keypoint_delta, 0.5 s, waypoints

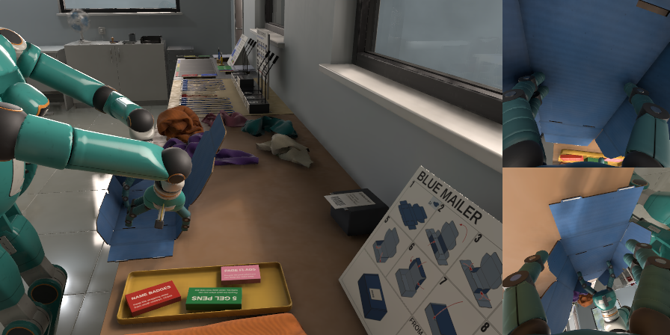R -228 502 877, -31 83 47, -95 -27 -15, 115, tips 0 -67 145, 12 65 147, -12 65 147. L -309 557 1114, 5 98 -17, 94 1 33, 116, tips 0 66 146, 12 -68 146, -12 -66 147. Base. Camera 576, 0 38 93, 100 0 0

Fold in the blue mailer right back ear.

R544508510482496518482467517t500500500i500500500m500500500 L500514500493502498502499501t500501500i500505502m500501500 B500500500
